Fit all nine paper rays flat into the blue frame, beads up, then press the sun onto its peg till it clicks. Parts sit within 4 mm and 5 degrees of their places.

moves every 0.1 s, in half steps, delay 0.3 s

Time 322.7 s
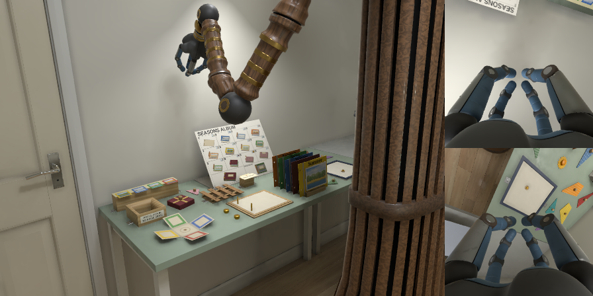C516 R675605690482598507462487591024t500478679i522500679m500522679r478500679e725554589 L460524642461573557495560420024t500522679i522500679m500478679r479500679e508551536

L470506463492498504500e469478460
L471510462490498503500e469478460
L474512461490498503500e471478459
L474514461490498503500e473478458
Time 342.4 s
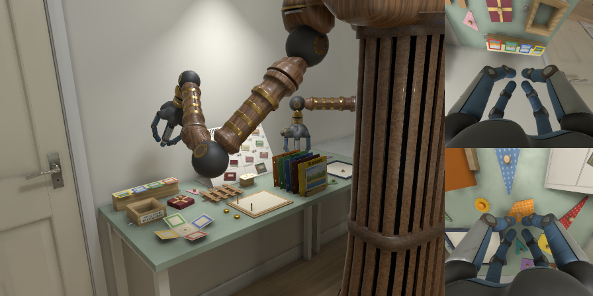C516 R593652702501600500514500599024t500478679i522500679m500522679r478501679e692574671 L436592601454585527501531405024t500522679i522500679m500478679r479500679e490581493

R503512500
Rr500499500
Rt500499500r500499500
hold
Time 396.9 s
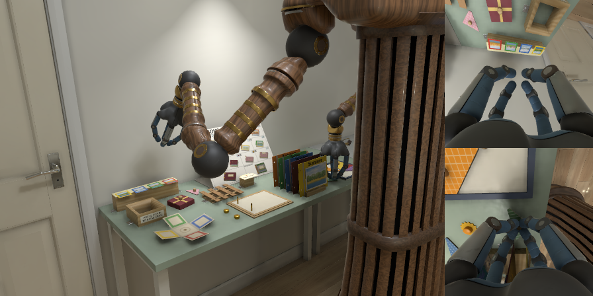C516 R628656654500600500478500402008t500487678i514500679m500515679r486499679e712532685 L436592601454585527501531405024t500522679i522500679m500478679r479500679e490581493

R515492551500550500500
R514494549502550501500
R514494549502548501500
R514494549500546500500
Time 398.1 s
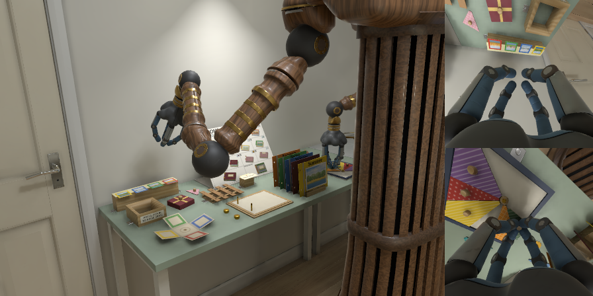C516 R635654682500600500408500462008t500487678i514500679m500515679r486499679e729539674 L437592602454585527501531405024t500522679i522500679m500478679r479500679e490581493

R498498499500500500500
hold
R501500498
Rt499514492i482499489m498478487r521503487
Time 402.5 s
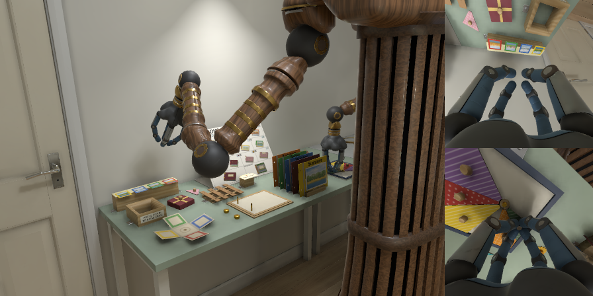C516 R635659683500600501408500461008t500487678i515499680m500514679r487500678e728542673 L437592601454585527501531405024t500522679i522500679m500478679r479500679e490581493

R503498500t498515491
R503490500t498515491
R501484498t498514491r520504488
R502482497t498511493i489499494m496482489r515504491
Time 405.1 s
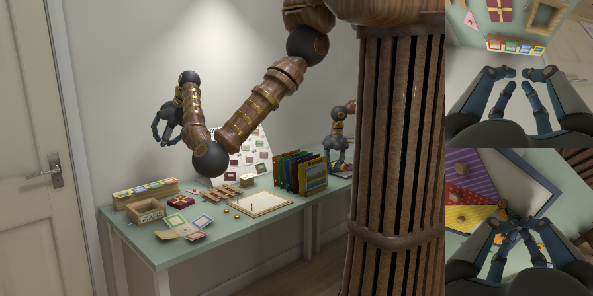C516 R636659683492600499409492460008t500487678i514500680m500515679r486500679e734542670 L437592601454585527501531405024t500522679i522500679m500478679r479500679e490581493

R498502499503500490500t498514491
R497502498501500491500t498514491
R497504498501500496500t498514491
R498504496t498515491
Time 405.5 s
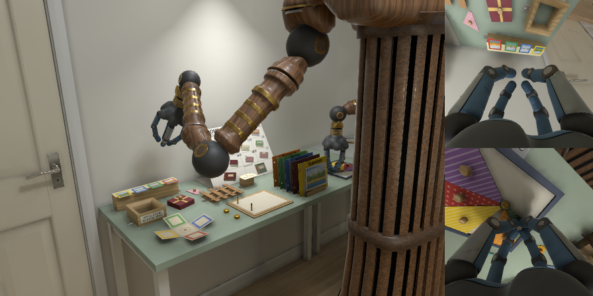C516 R636659683498600500408498460008t500487678i514500680m500514679r487500678e730542672 L437592601454585527501531405024t500522679i522500679m500478679r479500679e490581493

Rt498515491
R500504497t498515491
Rt498515491
R501504498t498515491
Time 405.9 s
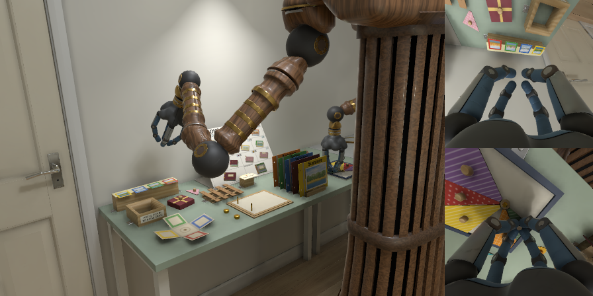C516 R635659682499600500408499460008t500487678i515500680m500514679r487500678e729542673 L437592601454585527501531405024t500522679i522500679m500478679r479500679e490581493

R501506498t498515491
Rt498515491
Rt498515491m496477485
Rt498515491
Rt498515491
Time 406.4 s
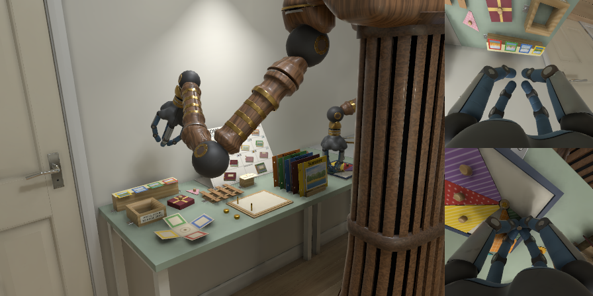C516 R635659682499600501408499460008t500487678i515500680m500514679r487500678e729543673 L437592601454585527501531405024t500522679i522500679m500478679r479500679e490581493

Rt498515491
Rt498515491
Rt498515491
Rt498515491
Rt498515491
R501504498t498515491
R501502498t498515491
R501500498t498515491
R501498498t498515491r519503489
R501492498t498515491
R501488498t498511493i491499495m496481488r514503492
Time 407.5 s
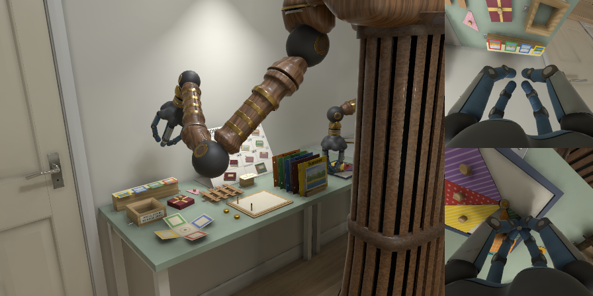C516 R635659682499600500408499460008t500487678i515499680m500514679r487500678e729543673 L437592601454585527501531405024t500522679i522500679m500478679r479500679e490581493

R501484498t499510494i492499496m496482490r513503493
R501484498t499510494m496481489
R503488500t499511494
Rt499511494r516503491
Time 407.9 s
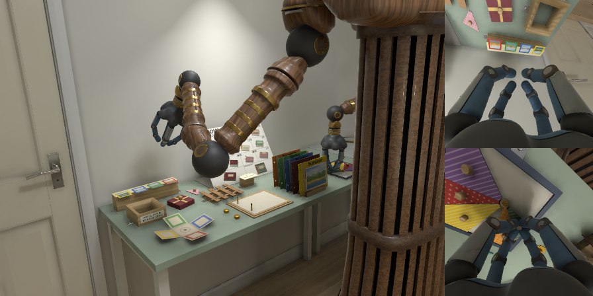C516 R635658682499600500408499460008t500487678i514500680m500514679r487500679e729541673 L437592602454585527501531405024t500522679i522500679m500478679r479500679e490581493

Rt498511494
Rt498511494
Rt498511494
Rt498511493
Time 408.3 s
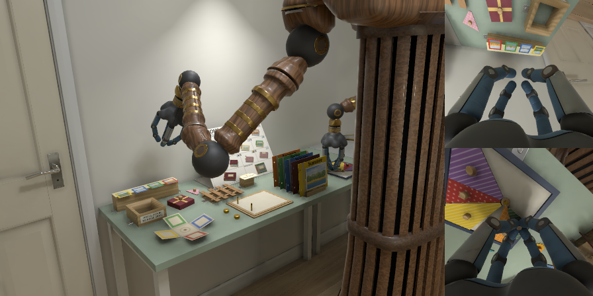C516 R635656682499600500408499460008t500487678i515500680m500515679r486500679e730540673 L437592601454585527501531405024t500522679i522500679m500478679r479500679e490581493

Rt498511493
Rt498511493
R501500498501500498500t498511494
R501502496502496494500t498510494
R502504494501492491500t498510494
R502508494501492491500t498511494
R502512497t498511494
R502512497t498511494
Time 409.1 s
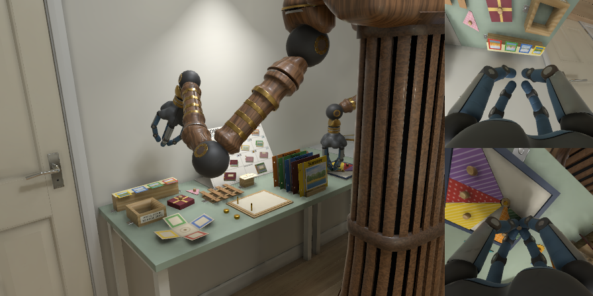C516 R635656682503600501410503457008t500487678i515499680m500515679r486500679e727540675 L437592601454585527501531405024t500522679i522500679m500478679r479500679e490581493

R502508497t498511494
R501504498t498511493
R500502500t498511493
Rt498511493
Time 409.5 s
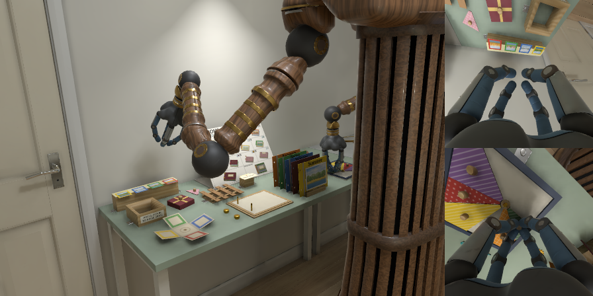C516 R636659682505600501410505456008t500487678i515499680m500515679r486500679e725541676 L437592602454585527501531405024t500522679i522500679m500478679r479500679e490581493

R499500502500500503500t498510494
R499502502499500504500t498510494
R500502500498500506500t498510494e507498497
Rt498512493i490499494m496480487r518503489
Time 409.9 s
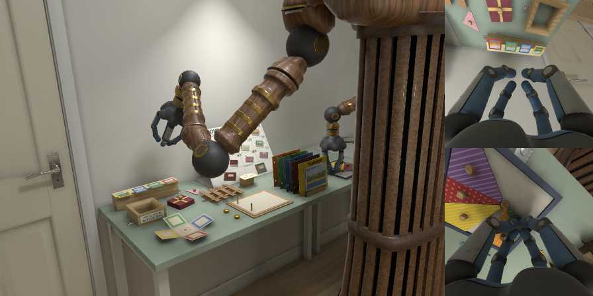C516 R635659682504600501410505456008t500487678i515499680m500515679r486500679e725542675 L437592601454585527501531405024t500522679i522500679m500478679r479500679e490581493

R501502498t498514492i487499493m496478486r520503488
Rt498515491i485500492m496476484r521503487
R501504498t498515491r520503488
Rt498515491
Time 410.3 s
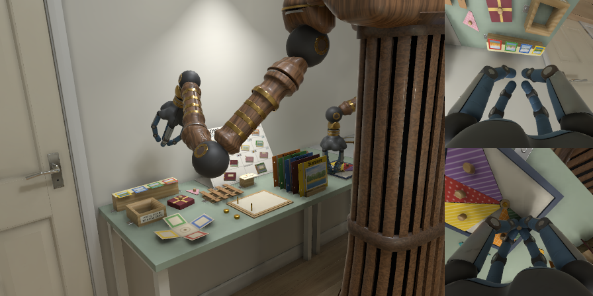C516 R635660682502600500410502456008t500486678i515499679m500514679r486500679e726541675 L437592601454585527501531405024t500522679i522500679m500478679r479500679e490581493

Rt498515491i486499493
Rt498515491
Rt498515491i487499493
R501504498502500501500t498515491
Rt498515491
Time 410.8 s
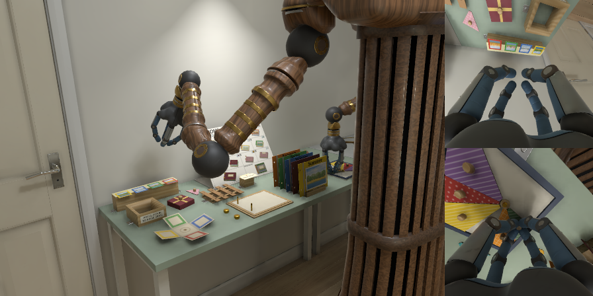C516 R635660682502600500410502456008t500487678i514499679m499514679r486500679e726541675 L437592601454585527501531405024t500522679i522500679m500478679r479500679e490581493

Rt498515491
Rt498515491
Rt498513492i489499494m497480487r517503490
R501502498t499505497i495500498m499491495r507501496
Rt500499500i501500500m500501500r499500500
Rt500499500m500501500r499500500
R501500498t500499500i502500500m500502500r499500500
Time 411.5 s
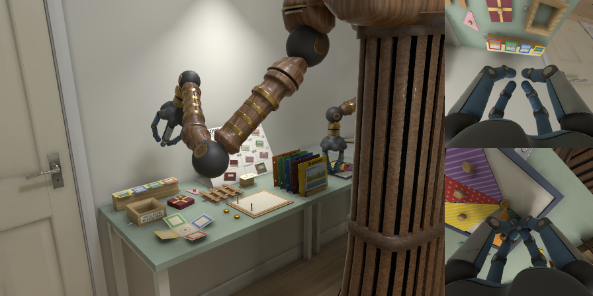C516 R635660682501600500410501455009t500486678i514499679m500515679r486500679e727541675 L437592601454585527501531405024t500522679i522500679m500478679r479500679e490581493

Rt500498500i503500500m500502500r498500500
Rt500496500i505500500m500504500r495501500
Rt500494500i508501500m500506500r493501500
R501498498t500496500i508501500m500506500r493501500
Ri507501500m500506500r496500500
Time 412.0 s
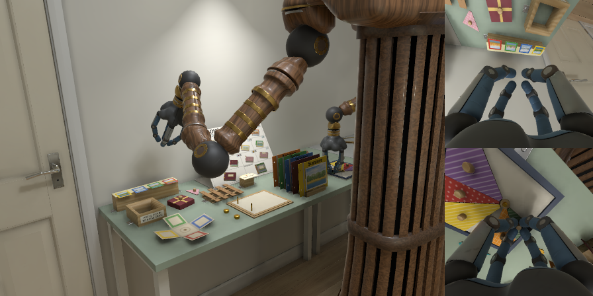C516 R635660682501600501410502456015t500483679i517499679m500517679r483499679e727541675 L437592602454585527501531405024t500522679i522500679m500478679r479500679e490581493

Ri501500500m500502500r499500500
Ri498500500m501500500
R501490498r501500500
R500478500m500499500
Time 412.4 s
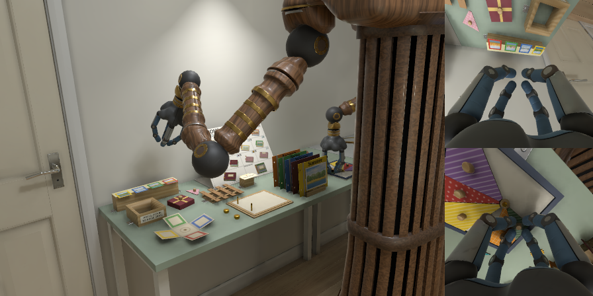C516 R635660682501600501410502456025t500479679i525500679m500523679r477500679e727541675 L437592601454585527501531405024t500522679i522500679m500478679r479500679e490581493

R494458505502494501500
R485440514504486501500
R473424520514480505500
R466416527526476509500
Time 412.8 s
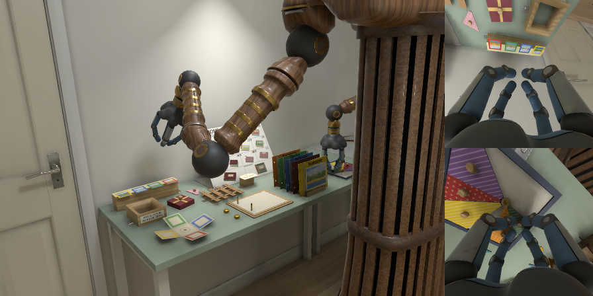C516 R634655683501600502411502454024t500479679i522500679m500522679r478500679e727538676 L437592602454585527501531405024t500522679i522500679m500478679r479500679e490581493

R462414529533474512500
R457416528538472513500
R448424527535470510500
R436432523529470508500e467462525
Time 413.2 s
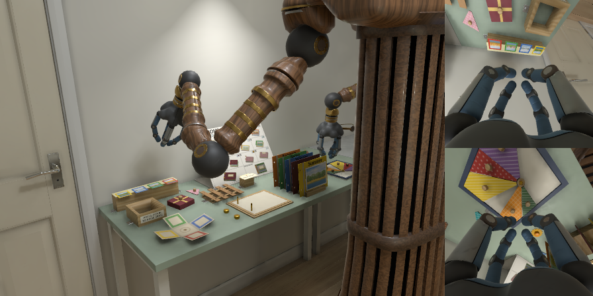C516 R627637689494598518421506439024t500479679i522500679m500522679r478500679e728528678 L437592602454585527501531405024t500522679i522500679m500478679r479500679e490581493

R421452514519470504500e443472535
R408474505510470500500
R401490497502470497500
R400496492496472492500
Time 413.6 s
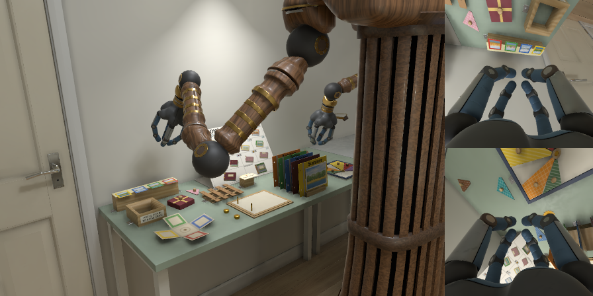C516 R612622695482592536436517425024t500479679i522500679m500522679r478500679e721520684 L437592601454585527501531405024t500522679i522500679m500478679r479500679e490581493

R401498487487472488500
R402500481477472481500
R409504469472472474500
R418508453468472472500
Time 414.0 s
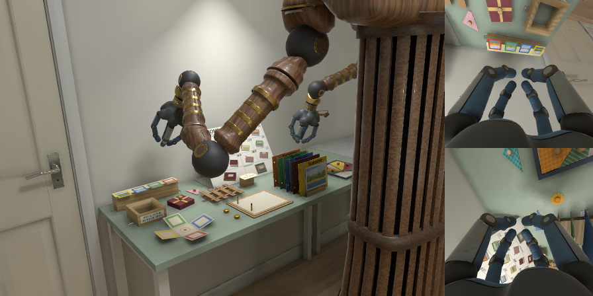C516 R589621693480594528456517412024t500479679i522500679m500522679r478500679e698516693 L436592602454585527501531405024t500522679i522500679m500478679r479500679e490581493

R433508446475476477500
R449508448483480485500e410510499
R467506461493484493500
R480504473497490498500
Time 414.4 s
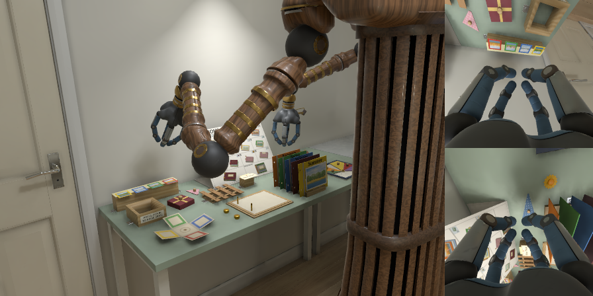C516 R571623684497600504477504403024t500479679i522500679m500522679r478500679e669514696 L436592602454585527501531405024t500522679i522500679m500478679r479500679e490581493

R492502484
R501500496500498500500
hold
hold
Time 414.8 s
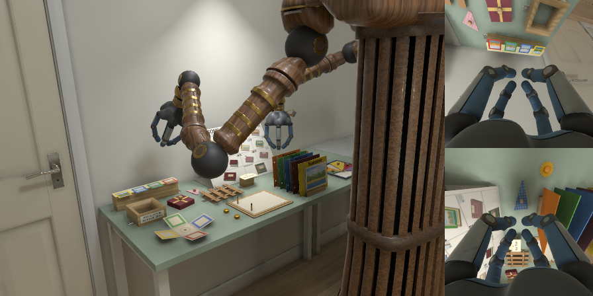C516 R565624677500600500485500401024t500479679i522500679m500522679r478500679e660516696 L436592601454585527501531405024t500522679i522500679m500478679r479500679e490582493

R503500500
hold
hold
hold
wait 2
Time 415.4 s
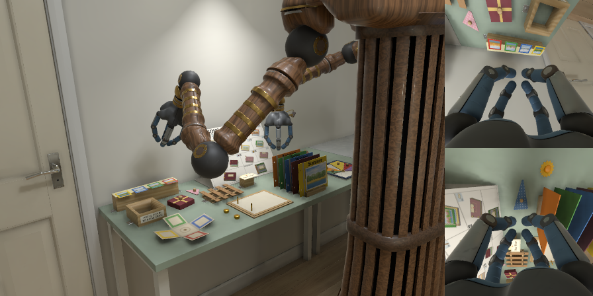C516 R565624677501600500486500401024t500479679i522500679m500522679r478500679e660516696 L436592601454585527501531405024t500522679i522500679m500478679r479500679e490582493

R506498499
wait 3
R504512501
R509530501497500500500
R512548501496500499500
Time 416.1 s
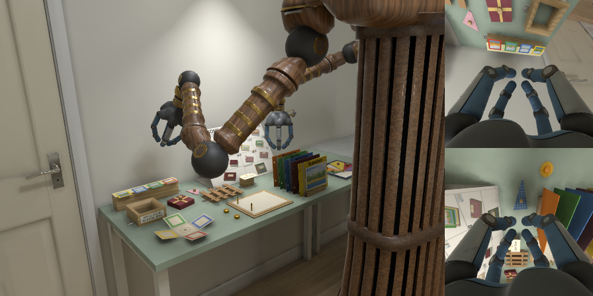C516 R565624677500600500486500401024t500479679i522500679m500522679r478500679e660516696 L436592601454585527501531405024t500522679i522500679m500478679r479500679e490582493

R516564502e496536495
R518576503497500498500e493544493
R518582503495500496500e493552490
R518580503496500499500e495550489
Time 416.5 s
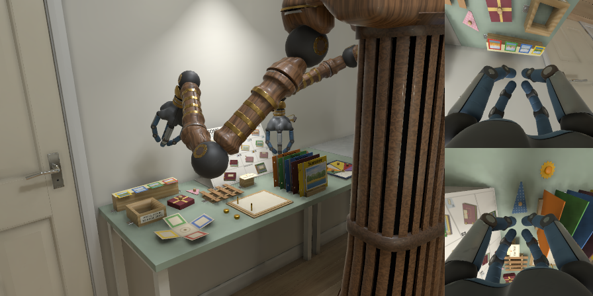C516 R567635678501600498486498401024t500479679i522500679m500522679r478500679e661522695 L436592601454585527501531405024t500522679i522500679m500478679r479500679e490582493

R516572502497500500500
R512558501
R507546500500500500500
R504532501
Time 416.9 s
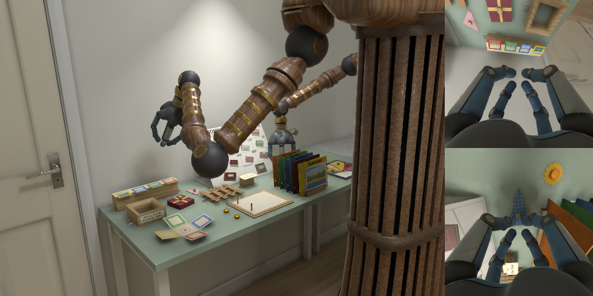C516 R571653678503600494486495401024t500479679i522500679m500522679r478500679e660533693 L436592601454585527501531405024t500522679i522500679m500478679r479500679e490581493

R503520500
R503510500
hold
hold
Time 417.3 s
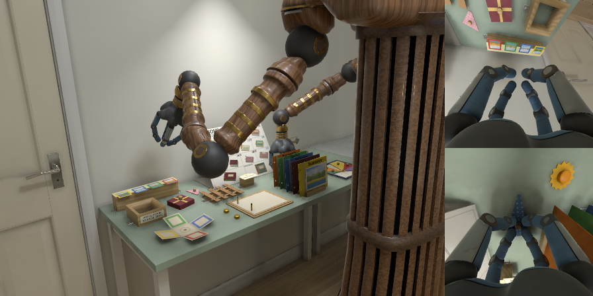C516 R571661679503600494486495401023t500479678i522500679m500522679r479500679e659538691 L436592601454585527501531405024t500522679i522500679m500478679r479500679e490581493

Rt500499500
hold
Rt500498501
hold
Rr499500501
Rt500501501i497500500m500498500r502500501
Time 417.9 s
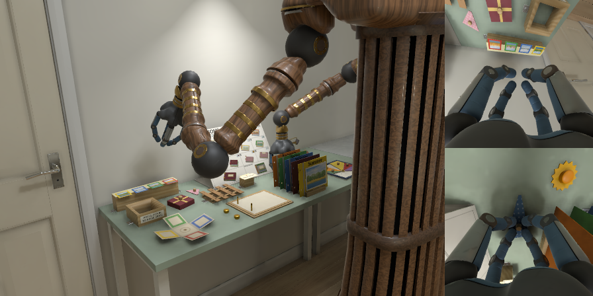C516 R571661679503600495486495401024t500479678i522500679m500522679r479500679e659539691 L436592601454585527501531405024t500522679i522500679m500478679r479500679e490582493

R504500498498502499500t500504500i495500500m500495500r504500500
Rt500504500r505500500
Rt500505500i495500500m500495500r505500500
Rt500504500i495500500m500495500r505500500
Rt500504500i495500500m500495500r499500500
Rt500504500i499500499m500500499
R501502498500502500500t500502499i495500497m500495497r505500498
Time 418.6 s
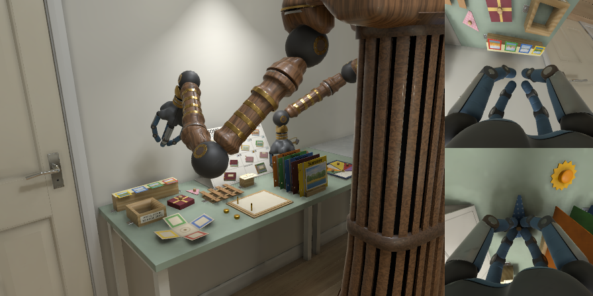C516 R571661679503600494485495401014t500484678i517500679m500518679r484500679e659539691 L436592601454585527501531405024t500522679i522500679m500478679r479500679e490581493

R501502498t500506496i487500493m500486492r514500494
Rt500510493i480500488m500478487r521500489
R504498498t500512492i479500487m500477486r520501488
R504486501m500478487
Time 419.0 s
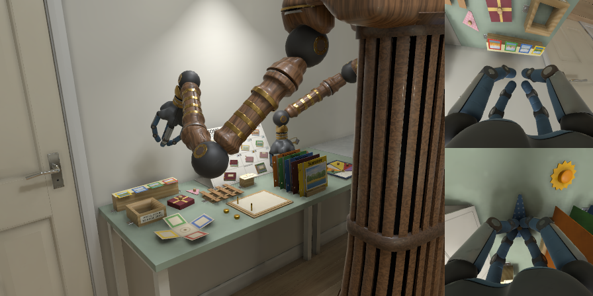C516 R571661679503600494484495401010t500487678i515500679m500517679r486500678e659539691 L436592601454585527501531405024t500522679i522500679m500478679r479500679e490581493

R505472504e504482505
R513462519504514505500t500511493e523474509
R525460538510528510500
R534466549518536516500
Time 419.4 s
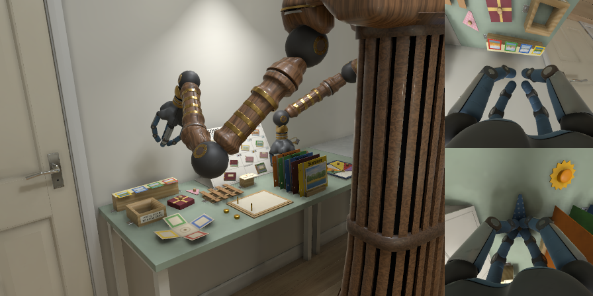C516 R571659679503600494484495401008t500488677i514500678m500515679r487499678e660537692 L436592601454585527501531405024t500522679i522500679m500478679r479500679e490581493

R537472551524538522500
R539478548526538526500
R543482543526538526500
R551488539526538526500
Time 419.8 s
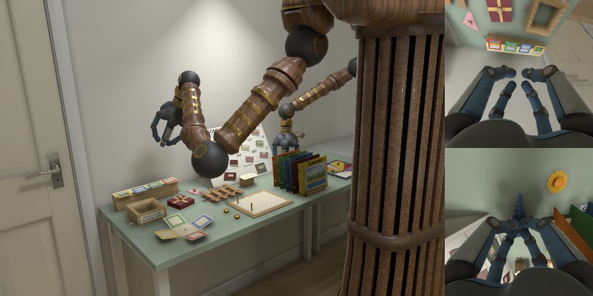C516 R576652688494600505463502407008t500488677i514499678m500515679r487499678e675532693 L436592601454585527501531405024t500522679i522500679m500478679r479500679e490581493

R560492536523540526500
R574496531512546521500
R585498532503550517500e591538457
R590498533497550515500
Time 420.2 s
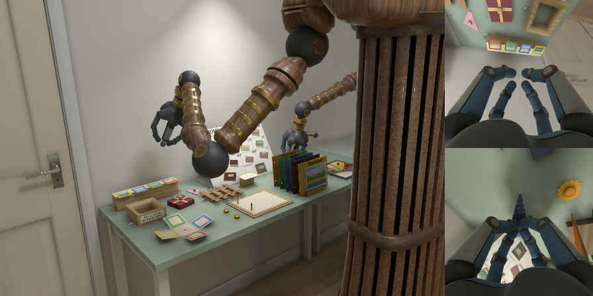C516 R586648699479594528436509423008t500488677i514499678m500515679r487499678e698539688 L436592601454585527501531405024t500522679i522500679m500478679r479500679e490581493

R590500529492550511500i480502488m501479487r519503488
R586500525482548504500
R579502518473544500500
R570504509467540498500
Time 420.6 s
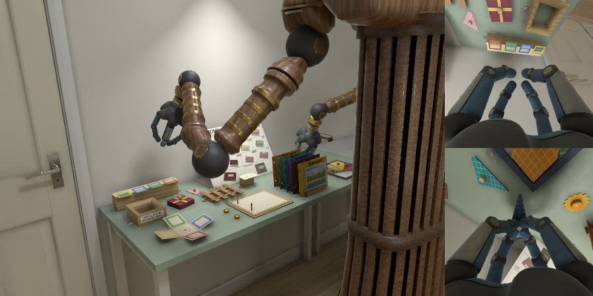C516 R605647706480591537412499453008t500488677i514499678m500515679r487499678e718546677 L437592601454585527501531405024t500522679i522500679m500478679r479500679e490581493

R564506500462538497500
R564506490464538496500e517492493
R563510481465536497500
R560512479472534497500
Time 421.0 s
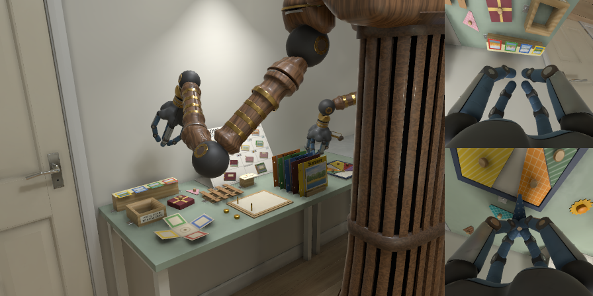C516 R622649709489597521401492486008t500488677i514500679m501515679r487499678e727546673 L437592601454585527501531405024t500522679i522500679m500478679r479500679e490581493

R552514479481530499500
R536516484488522499500
R520518490496512499500
R509512494498506499500
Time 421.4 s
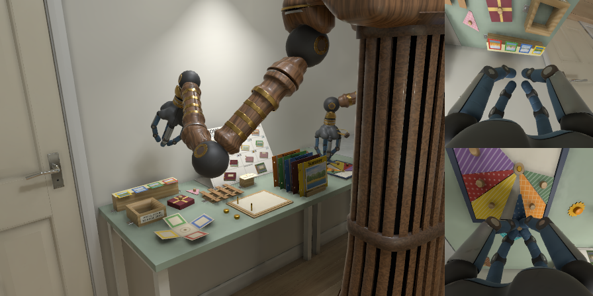C516 R635651705494600500401494516008t500488677i514500679m501515679r487499678e733547668 L437592602454585527501531405024t500522679i522500679m500478679r479500679e490581493

hold
Rt501511494r520504488
hold
hold
